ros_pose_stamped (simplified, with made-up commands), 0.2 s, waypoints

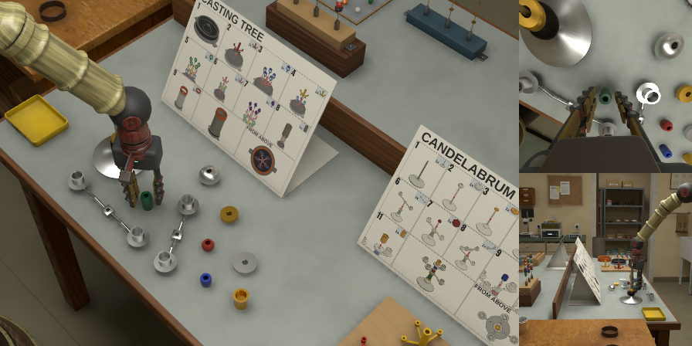R 592 -236 41, 1 0 -100, 74 -68 0, 40. Camera 201 -1184 1382, 37 50 -78, 81 -58 1
pose: {position: {x: 0.5918, y: -0.2363, z: 0.0408}, orientation: {x: 0.916, y: 0.402, z: 0.003, w: 0.000}}
gripper: {position: 0.0404}

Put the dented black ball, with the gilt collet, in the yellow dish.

pose: {position: {x: 0.5924, y: -0.2345, z: 0.0418}, orientation: {x: 0.916, y: 0.402, z: 0.003, w: 0.000}}
